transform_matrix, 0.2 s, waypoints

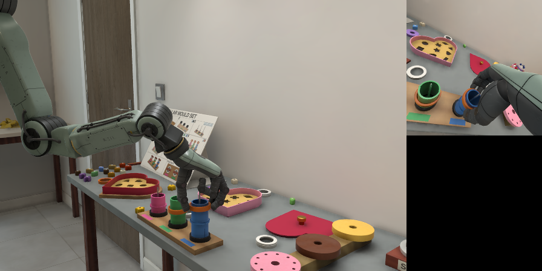R 336 -522 912, 2 5 -100, 84 -54 -1, 54, tips 20 19 148, 31 92 150, 7 91 149, -13 51 67. Base. Camera -400 -1114 1262, 77 61 -17, 62 -79 -1
matrix: 0.536 0.844 0.020 0.336 0.843 -0.536 0.054 -0.522 0.056 -0.012 -0.998 0.912; gripper: 0.054; thumb: 0.020 0.019 0.148; index: 0.031 0.092 0.150; middle: 0.007 0.091 0.149; ring: -0.013 0.051 0.067
base: 0.000 0.000 0.000

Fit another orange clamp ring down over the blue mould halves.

matrix: 0.535 0.845 0.019 0.336 0.843 -0.535 0.054 -0.521 0.056 -0.013 -0.998 0.911; gripper: 0.062; thumb: 0.020 0.015 0.148; index: 0.031 0.096 0.150; middle: 0.007 0.096 0.149; ring: -0.013 0.051 0.068
